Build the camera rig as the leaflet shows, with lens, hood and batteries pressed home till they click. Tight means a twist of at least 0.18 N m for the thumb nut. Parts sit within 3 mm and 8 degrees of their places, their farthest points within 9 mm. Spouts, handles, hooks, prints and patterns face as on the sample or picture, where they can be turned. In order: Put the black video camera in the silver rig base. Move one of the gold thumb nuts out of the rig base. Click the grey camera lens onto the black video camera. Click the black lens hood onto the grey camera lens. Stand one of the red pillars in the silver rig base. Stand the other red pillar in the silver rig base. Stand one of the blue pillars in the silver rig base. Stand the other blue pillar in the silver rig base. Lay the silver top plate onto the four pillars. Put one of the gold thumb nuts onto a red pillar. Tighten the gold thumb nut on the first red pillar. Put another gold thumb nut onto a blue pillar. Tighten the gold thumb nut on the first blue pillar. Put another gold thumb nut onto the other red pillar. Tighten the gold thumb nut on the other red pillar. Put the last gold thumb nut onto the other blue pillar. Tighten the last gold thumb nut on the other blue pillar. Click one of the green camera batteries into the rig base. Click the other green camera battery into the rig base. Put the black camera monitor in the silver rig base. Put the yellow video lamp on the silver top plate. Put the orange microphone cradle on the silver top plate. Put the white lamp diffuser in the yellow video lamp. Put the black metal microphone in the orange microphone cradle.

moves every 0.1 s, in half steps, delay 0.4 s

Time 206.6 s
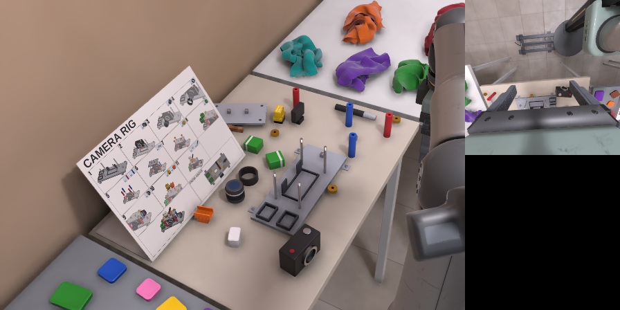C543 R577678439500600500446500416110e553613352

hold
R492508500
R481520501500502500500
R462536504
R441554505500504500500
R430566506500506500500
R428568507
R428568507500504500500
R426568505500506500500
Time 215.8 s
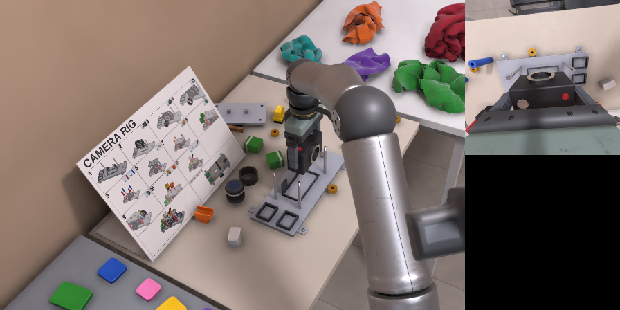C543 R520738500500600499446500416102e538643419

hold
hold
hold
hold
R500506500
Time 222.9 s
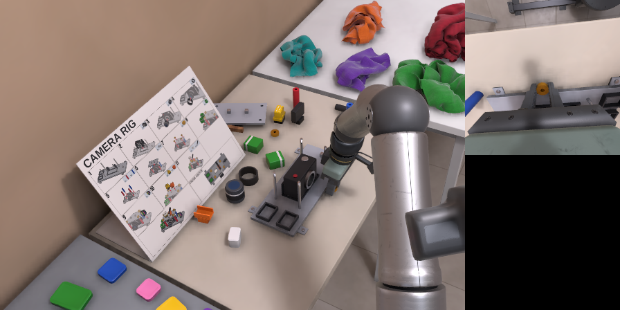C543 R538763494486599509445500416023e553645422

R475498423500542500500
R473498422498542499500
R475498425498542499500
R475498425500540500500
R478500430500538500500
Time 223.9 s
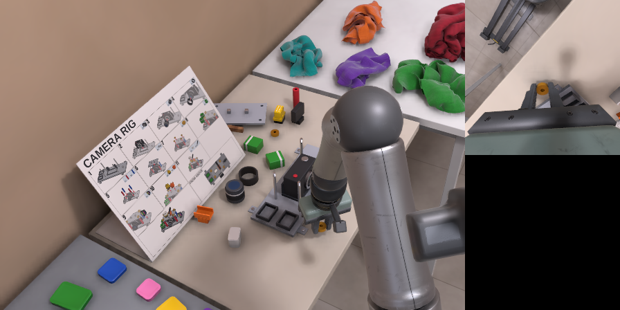C543 R526761456496598517403500476023e533627397

hold
hold
R500500500
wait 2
R500508500
R500514500
R499516502
R500512500
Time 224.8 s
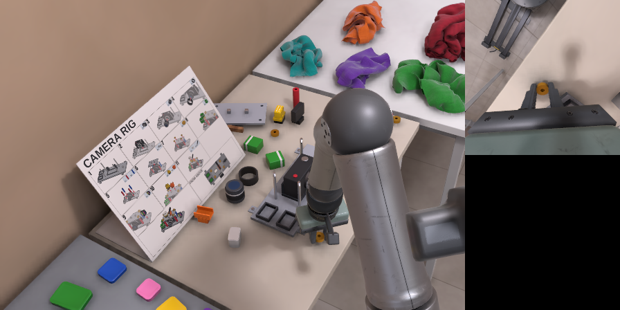C543 R525764454497599517402500479023e532628398

R500506500
hold
hold
R500500500500500500510
R500500500500500500509
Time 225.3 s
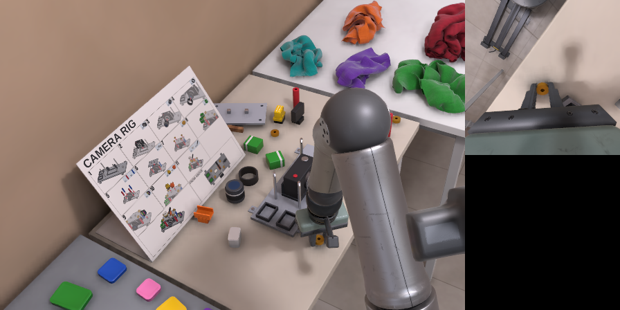C543 R525767454496599517402500479023e532630401

hold
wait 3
R498482501502502501500
R493460504504504499500
R471438515511514497500
R448426529518524496535e452478431
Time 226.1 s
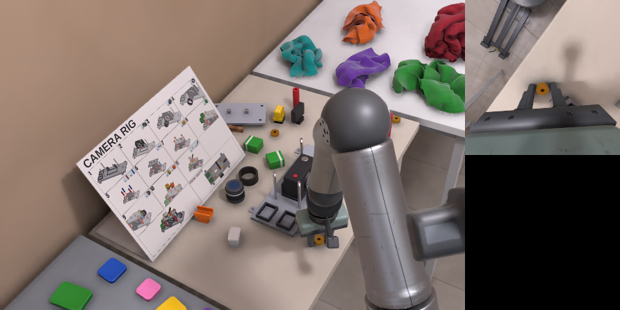C543 R525767454496599517402500479032e532630401

R437422535522528496500e454482432
R438424537524528496500e453488437
R433434540524530494500e436502445
R429448541524530494500e419518455
R420468542524530496500e402536465
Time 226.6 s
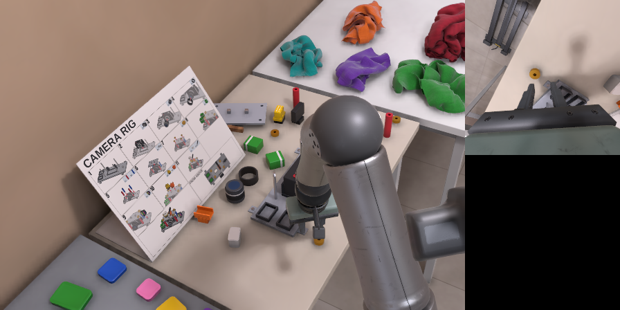C543 R517752458501596527400503492053e524624386

R413486545524530496500
R409504546524528494500
R411516544524528494500
R416530543524528496500
R420540542524528496500
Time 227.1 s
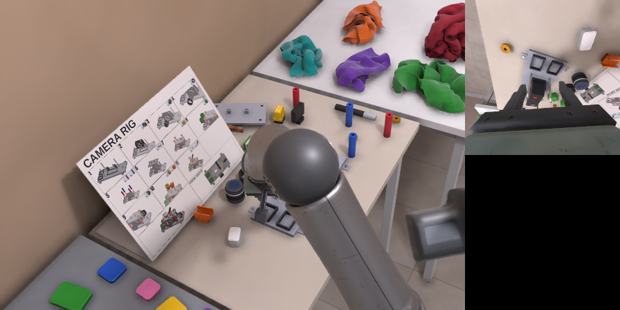C543 R497738469515588545402506521067e501631374

R433546540522526496500
R450546538519522497500
R477536531511512499500
R497526520
R506512510
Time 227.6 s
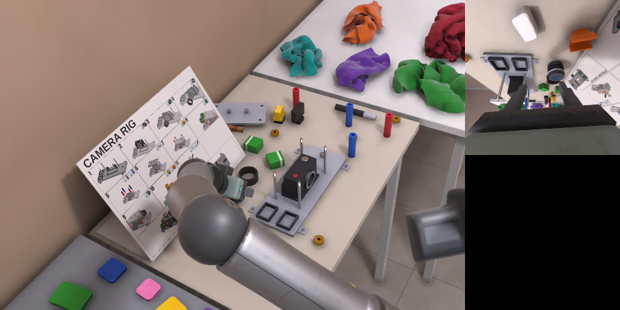C543 R473745481533575557412503548067e471659371

hold
hold
R500500500
hold
hold
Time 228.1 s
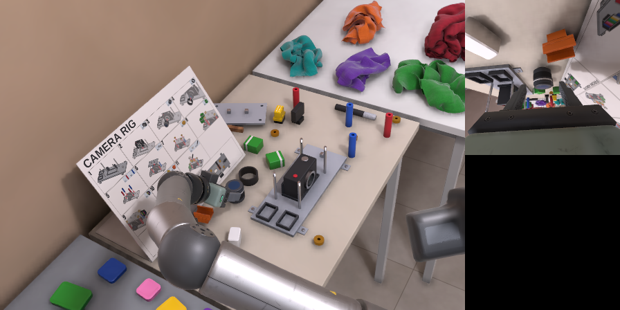C543 R469752487539571559416500555067e467669374

R506508508
R512518516
R516528523
R517532528
R519532528
R518532526
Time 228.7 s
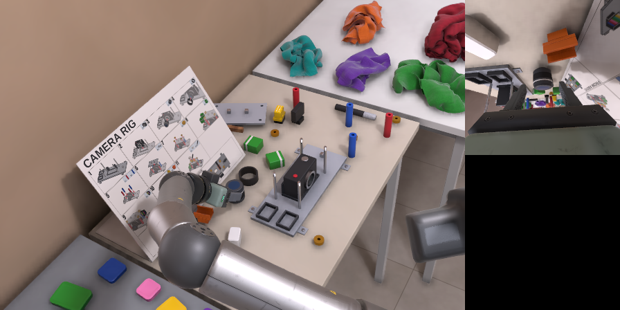C543 R470754488538571559416500554067e467670376

R511524520
R509514513
R504506507
R503504505
hold
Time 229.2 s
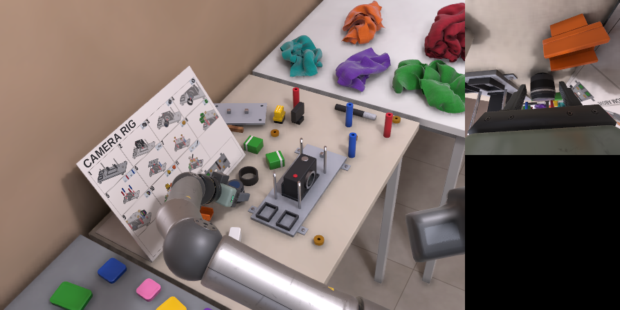C543 R475763495538571559416500554067e467676384

hold
R500500500500500500474
hold
hold
hold
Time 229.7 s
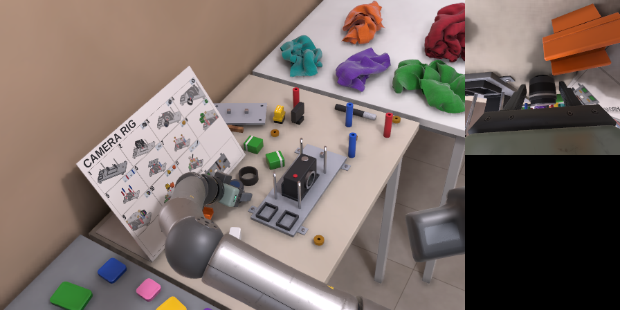C543 R476764497538571559416500554067e467677385

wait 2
R500480500500500500490
R504458499
R518430496
R535412495
R546406492
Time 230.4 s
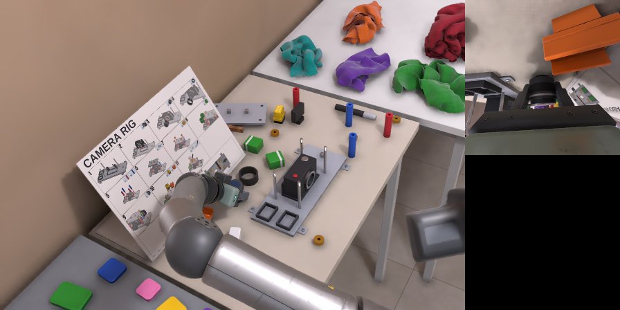C543 R476762497538571559416500554049e467676385

R554412492499502502500
R561432490498512516500
R569452490494524531500
R575476489489534547500
R578490488489542557500
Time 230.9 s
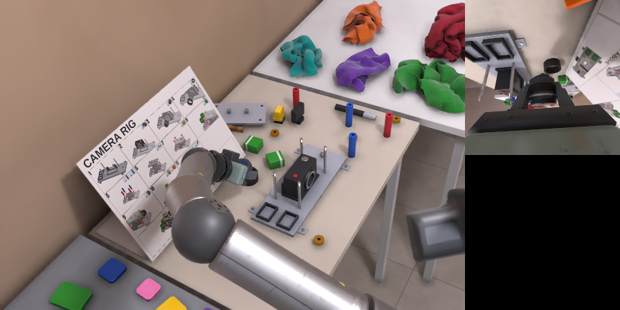C543 R485740495538571559416499554049e475658380

R580498489488544561500
R580500489488542561500
R579502491488542561500
R577504492488542561500
R566516493488542561500
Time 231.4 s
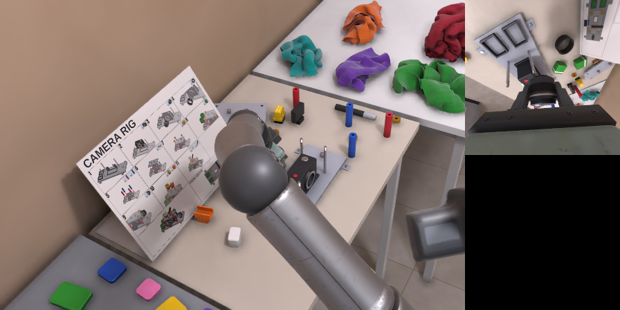C543 R506733492518589542445474579049e500637389

R556530492488544561500
R543546495488544561500
R534560497488542561500
R525570499488542559500
R518574501489540557500
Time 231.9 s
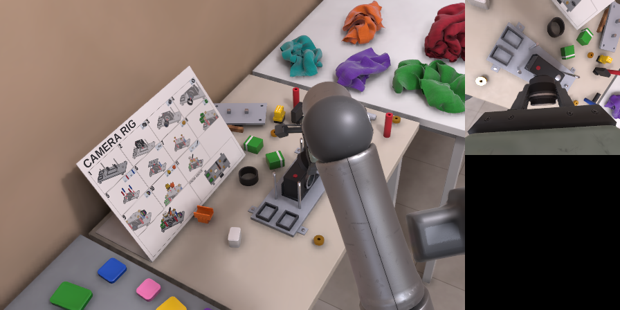C543 R525737490478593531501469595049e530629399

R512564503491534549500
R505546505494528538500
R494528509496516522500
R485514510
R488506507
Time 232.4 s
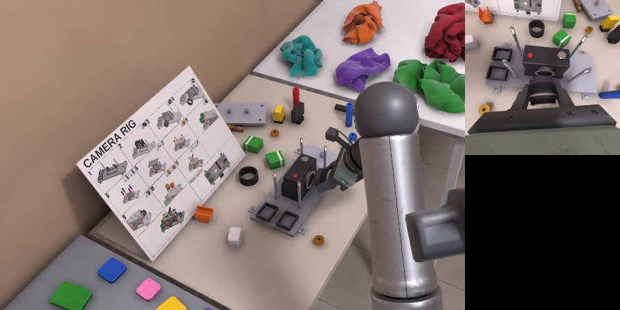C543 R532754490445575536547493588049e549639416

hold
hold
hold
hold
R492498506
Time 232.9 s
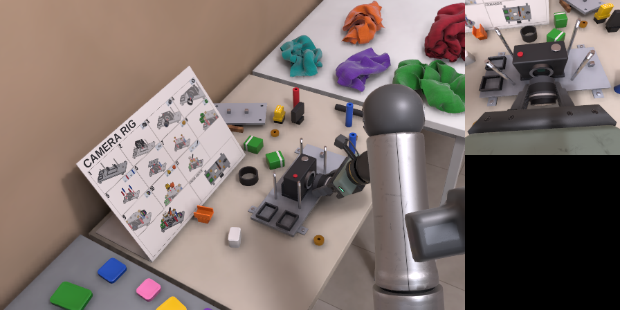C543 R530758492440570538554500584049e551643420

R485498510
R483500510
R485500510
R484500512
R482500512
R477500515
R472500517
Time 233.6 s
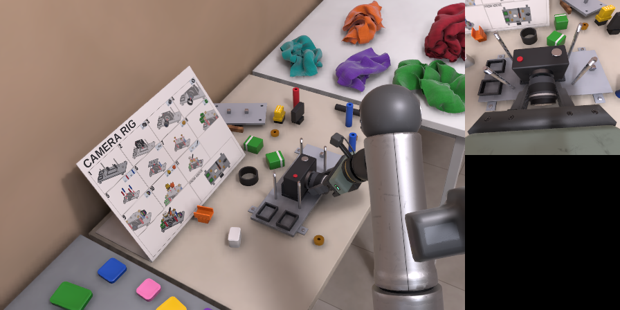C543 R527758494440570538554500584049e549644420

R472500519
hold
hold
R477500515
R485500510
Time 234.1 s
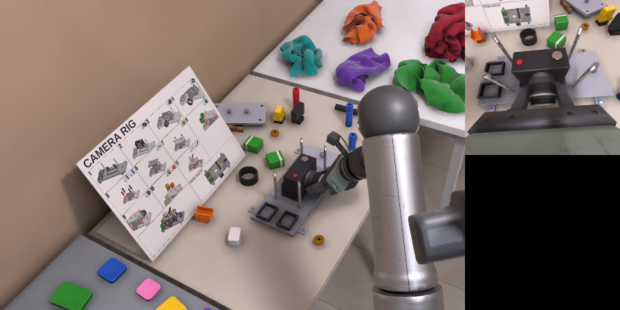C543 R526758495441571538554500584049e548644420

R492500506
R498500501
R502500499
R503500497
hold
R503500497
hold
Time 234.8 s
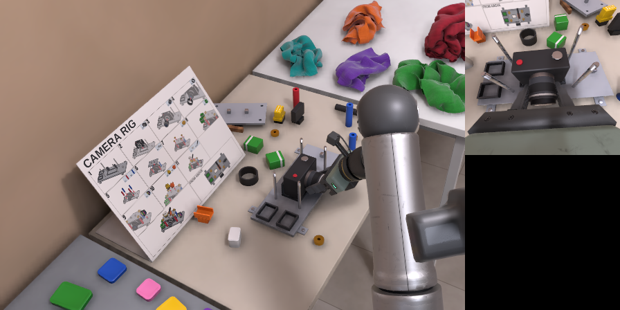C543 R526758495441571538554500584049e549644420

hold
R500498500
R498498501
hold
hold
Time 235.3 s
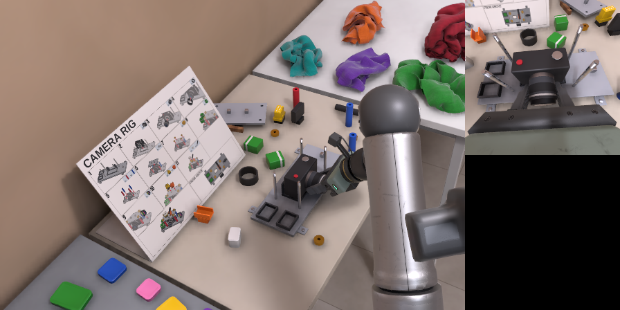C543 R526758494440570538554500584049e549644420

R499498502
R499498502500500500510
R500498500500500500508
hold
hold
hold
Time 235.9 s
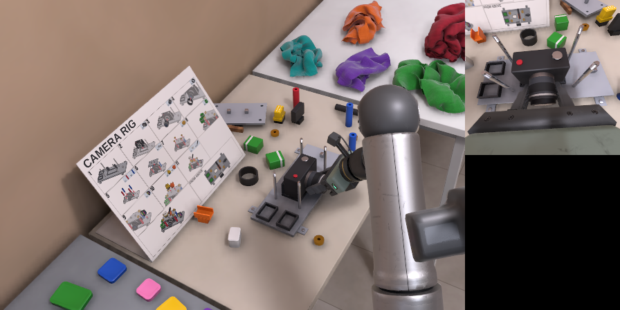C543 R526758495440571538554500584050e549644420

hold
R500484500
R498464499
R491442502501492498500
R480432505499482496500
R461440512498466491500
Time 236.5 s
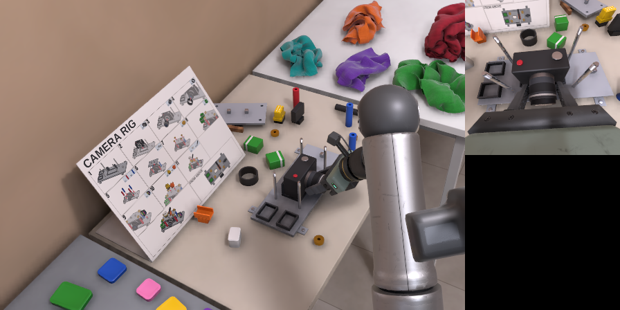C543 R526757495440571538554500584057e549643420

R444458522497450489515
R435482534497442487500
R435494540497442487500
R440500538499442489500
R447500535500442492500
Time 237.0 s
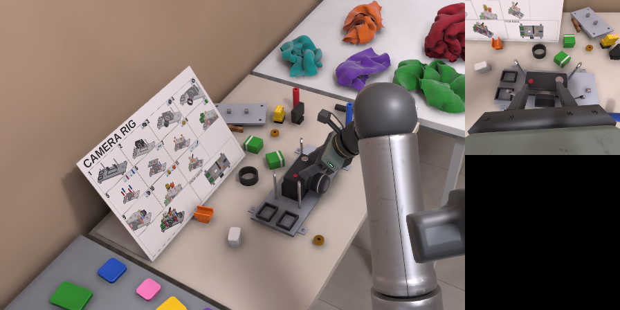C543 R518741497437575522531498595065e544640416

R452502532500442494500
R452508531499444496500
R453526535499458498500
R453546537501476498500
R457556528
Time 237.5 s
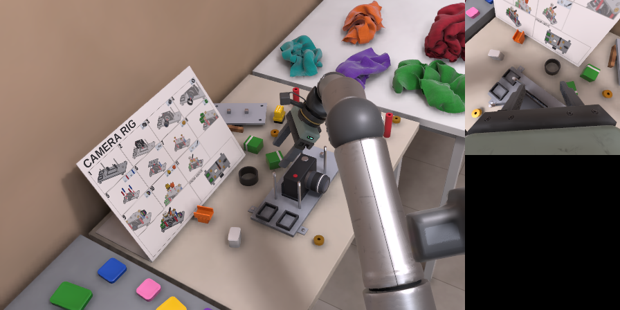C543 R502741507443581486475499597072e536660431

R464554517
R475540508
R483526502
R492510500
R498504499
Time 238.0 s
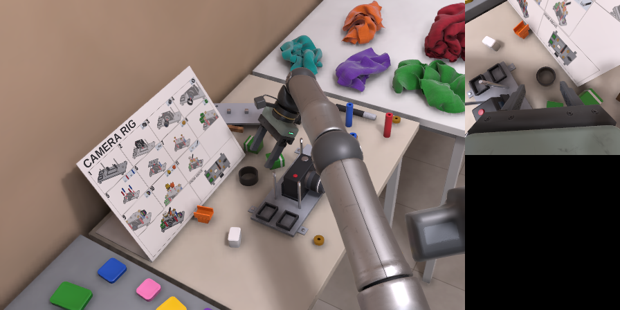C543 R490753514449582474454500589072e531687441

hold
hold
hold
R493510496
R486522492
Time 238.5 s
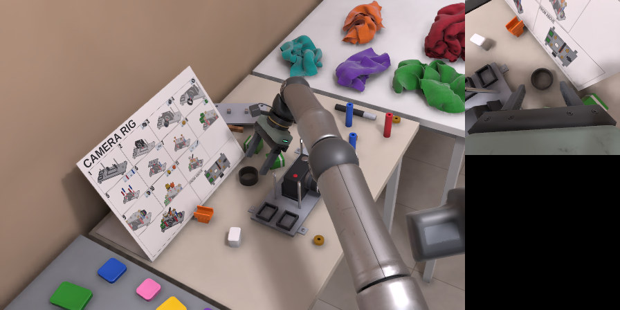C543 R488756514449582474455500589072e530689442

R478532490500498500500
R478534490
R484528491
R489516495
R494508498
R496506499
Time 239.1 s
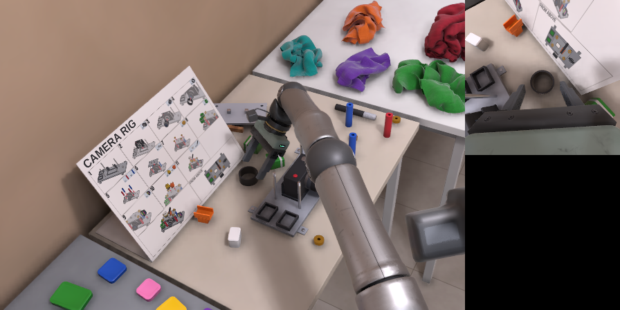C543 R484762512449582474454500589072e528690441

hold
R498502499
R500500500500500500474
hold
hold
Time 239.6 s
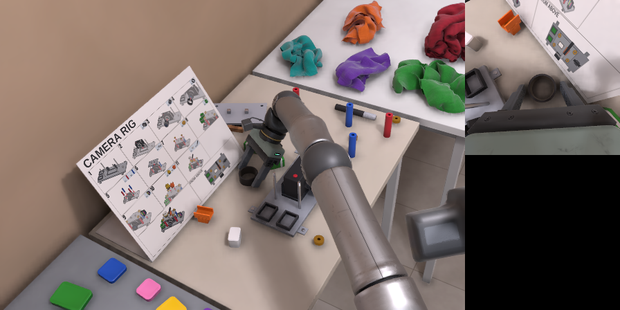C543 R482765511449582474454500589072e527691441

hold
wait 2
R500482500500500500490
R500460500
R500430500
R502410499
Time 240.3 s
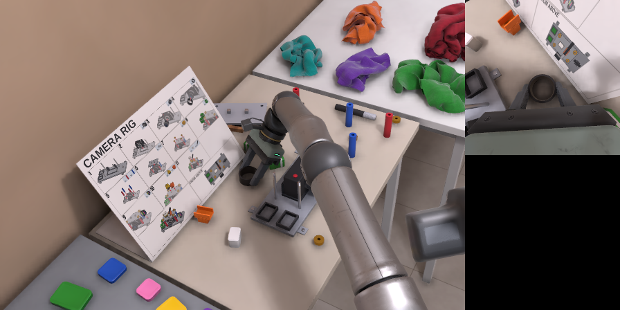C543 R482765511449582474454500589053e527691441

R512406493504496501500
R524420488514490504500
R538446483531474508500
R547472480549460511500e516398455
R554490477556456513500
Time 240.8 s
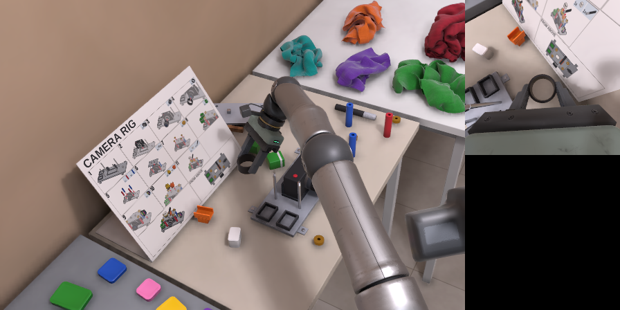C543 R483749511449582474454499589052e528679438

R559496475559454512500
R561500473559454512500
R560500471556454513500
R560498469556454513500
R562496469559454512500
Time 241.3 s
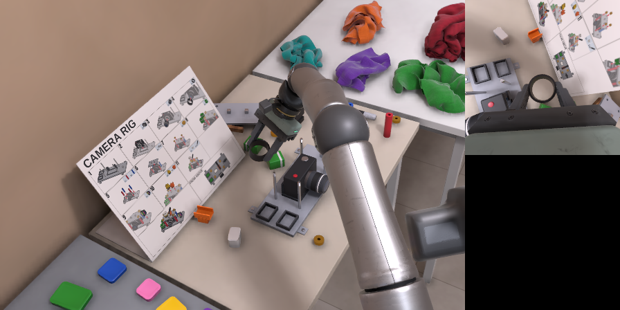C543 R495738506446584491432463563052e536653427

R574498464560458502500
R586498459558462491500
R591498456559464489500
R590502458559464489500
R585512461561464488500
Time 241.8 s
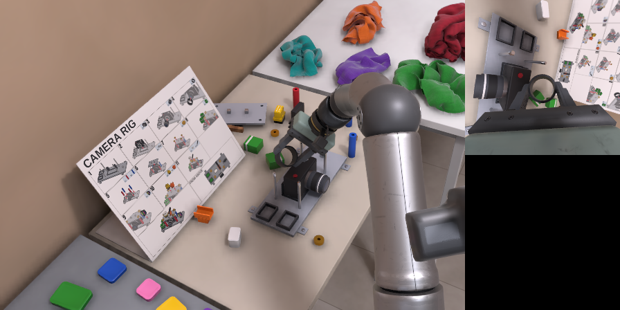C543 R512738498436576511424435501052e554640416

R569524467564462486500
R545550481561464488500
R522570494557466489500
R504570501549472488500
R495554503540478490500
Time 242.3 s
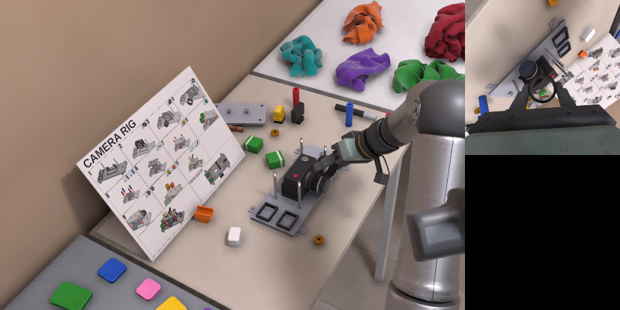C543 R536740487436569532428460443052e573634405

R487534509524486494500
R482516512
R485506508
R495500503
hold
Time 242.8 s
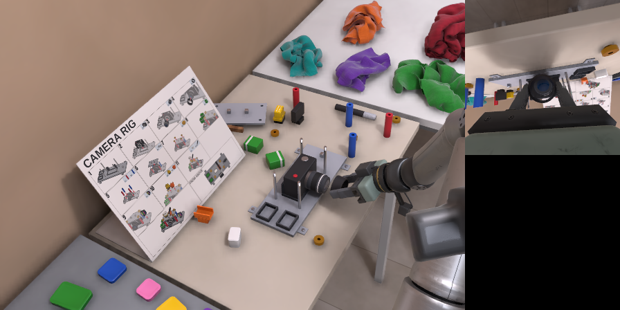C543 R540755486431558544445499416052e589647412

hold
hold
R495500505
R488500507
R485500508
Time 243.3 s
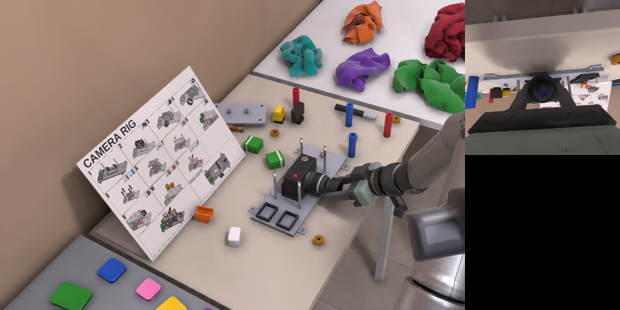C543 R537757487431557544446500416052e589647413

R489498509
R487498509
R485500508
R485500510
R480500511
R475500514
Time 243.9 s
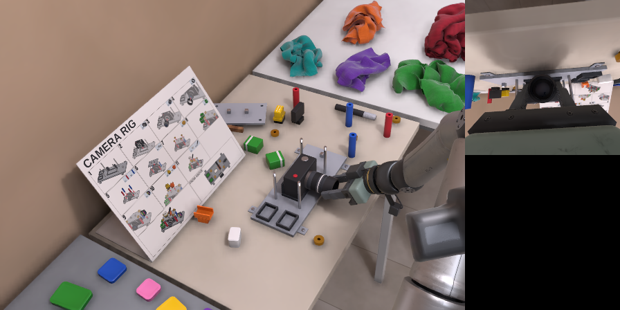C543 R535756489431557544446500416052e587648414

R471500517
R470500519
hold
hold
R478500513
